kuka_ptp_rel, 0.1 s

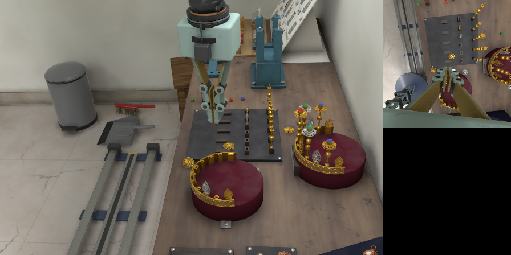R joints -37 42 117 1 20 -40, 573 417 147, 1 2 -100, 97 -24 0, 0. Torso joints 229. Camera 657 -476 730, -13 81 -57, 99 11 -8

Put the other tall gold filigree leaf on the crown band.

PTP_REL {A1 1.13, A2 -0.56, A3 2.35, A4 0.28, A5 -1.58, A6 -0.37}
GRIP(0.0)
